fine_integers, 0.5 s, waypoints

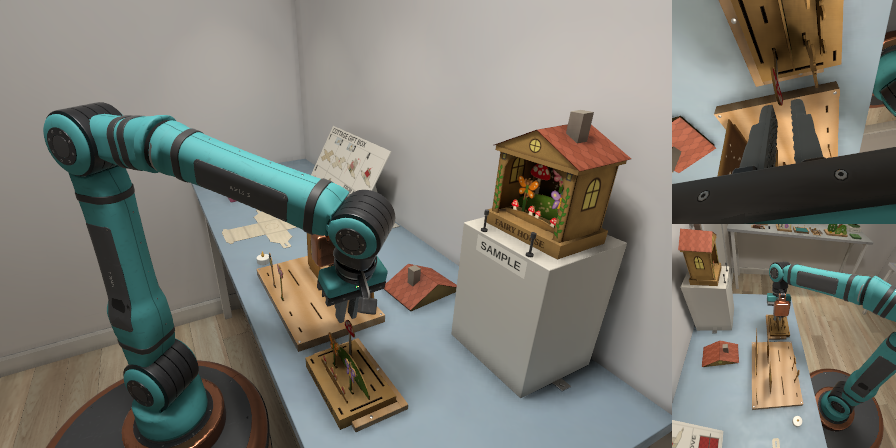R 386 -370 105, 4 30 -95, -99 11 0, 15. Camera 65 -889 587, 46 78 -44, 85 -52 -3
38565,-36979,10498,-19331,21601,2895,1493

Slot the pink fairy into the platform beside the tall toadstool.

35870,-16323,12572,-19327,21593,2918,1493
